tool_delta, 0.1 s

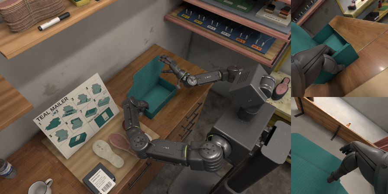R 105 909 946, -86 23 46, -18 -97 16, 81, tips 12 -10 103, 18 89 104, 3 89 106, -10 90 102, -23 88 86. L 6 1142 757, 8 100 -5, -67 2 -74, 4, tips 13 -31 104, 18 -48 105, 4 -48 104, -10 -47 102, -23 -46 91. Base. Camera 2082, 1 79 61, 100 -1 0

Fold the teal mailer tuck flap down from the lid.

R495504534495502498500t500500501i500500500m500500500r500499499l500500500 L500501504500500500496t501482493i499510496m499504499r500502499l501503499 B500500500
